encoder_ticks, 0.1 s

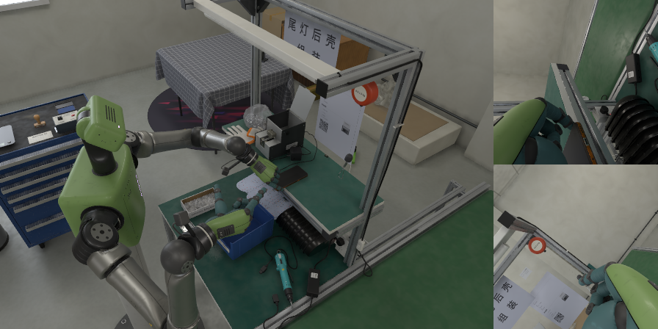R joints 56 37 16 117 -100 82 -90, 469 -263 708, 22 97 3, 97 -23 5, 72, tips 15 -12 123, 16 105 124, 6 44 74, -10 40 66, -21 39 59. L joints 65 36 -54 108 45 -74 -16, 624 122 354, 55 29 -78, -47 88 0, 46, tips 13 -6 125, 14 -89 127, 6 -45 63, -10 -43 56, -22 -42 51. Camera 440 -889 1329, 5 76 -65, 100 -7 0
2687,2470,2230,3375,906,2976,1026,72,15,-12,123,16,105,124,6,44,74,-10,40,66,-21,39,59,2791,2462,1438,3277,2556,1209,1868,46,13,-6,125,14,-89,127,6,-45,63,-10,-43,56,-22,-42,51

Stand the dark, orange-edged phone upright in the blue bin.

2687,2470,2231,3375,906,2976,1026,72,15,-12,123,16,106,124,6,44,75,-10,40,66,-22,39,60,2791,2462,1438,3280,2558,1206,1868,45,13,-7,126,14,-91,127,6,-45,63,-10,-42,56,-21,-41,51
